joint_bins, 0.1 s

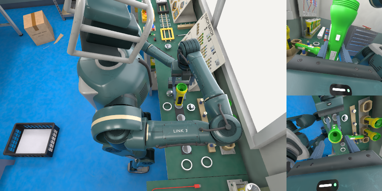R joints 93 8 -80 111 -83 99 -161, 305 38 313, -1 -1 -100, 100 -8 -1, 66. L joints 8 43 -41 108 132 -53 -98, 307 36 175, -9 -100 0, -100 9 0, 38. Torso joints 458. Base. Camera 147 -432 1007, -3 52 -86, 100 -5 -7

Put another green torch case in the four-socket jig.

128 128 128 128 128 128 128 153 128 128 128 128 128 128 127 72 128 128 128 128
